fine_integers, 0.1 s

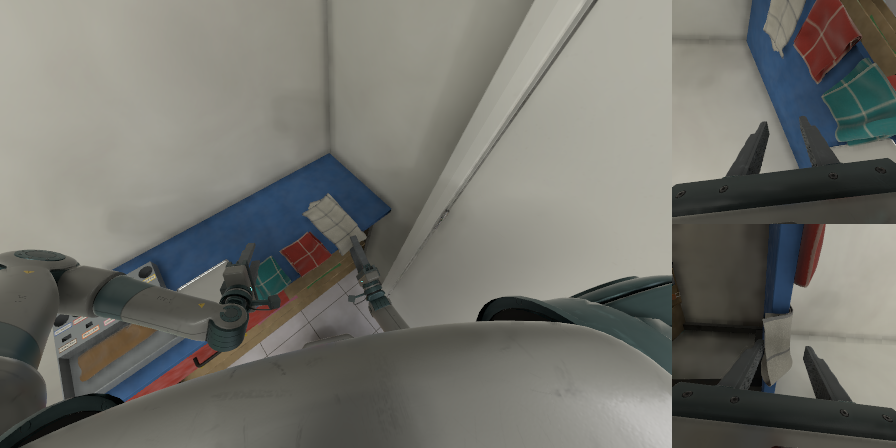R 527 -166 779, 97 17 17, -16 -7 98, 66. L 460 167 955, 85 -6 -53, -53 4 -85, 51. Base. Head -12 58. Camera 121 -13 1608, 52 -11 -85, -21 -98 0
52662,-16600,77892,10406,11780,14529,6610,45953,16689,95484,-15589,16710,-9320,5094,0,0,0,-2101,10137

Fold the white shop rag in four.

51466,-17206,78308,10415,11773,14543,5810,45974,16676,95484,-15590,16710,-9318,5094,-12,7,2,-2101,10137
